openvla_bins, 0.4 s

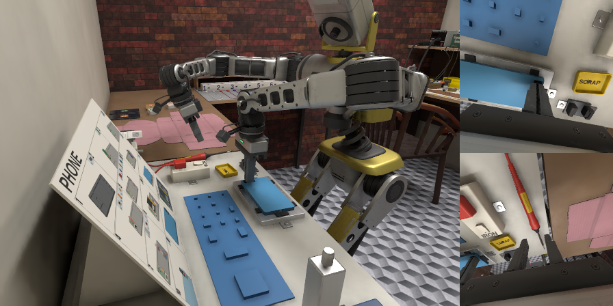R -103 -56 967, 32 83 46, -31 -37 88, 33. L 53 65 808, -1 92 38, -31 -37 88, 3. Base. Camera 409, 0 -92 -39

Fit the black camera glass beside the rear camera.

127 137 106 122 121 144 0 128 114 123 128 129 130 84 128 128 128
